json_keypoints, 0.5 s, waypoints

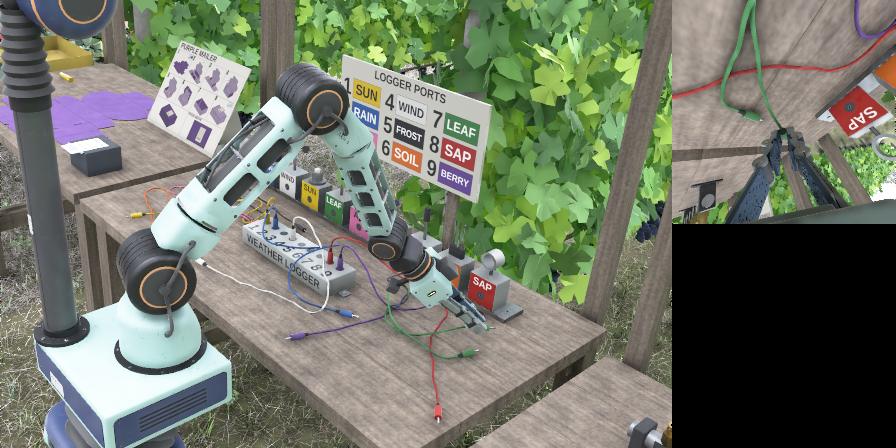R 632 -185 62, 60 -38 -71, 65 74 16, 11. Base. Camera -454 -942 922, 60 66 -45, 75 -65 5
{"arm": {"points": [559.7, -140.3, 146.8, 621.3, -197.0, 59.4, 641.8, -173.7, 64.4]}, "base": [0.0, 0.0, 0.000]}

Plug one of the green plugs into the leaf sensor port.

{"arm": {"points": [537.9, -32.7, 183.8, 608.0, -67.6, 92.3, 623.2, -64.2, 104.8]}}
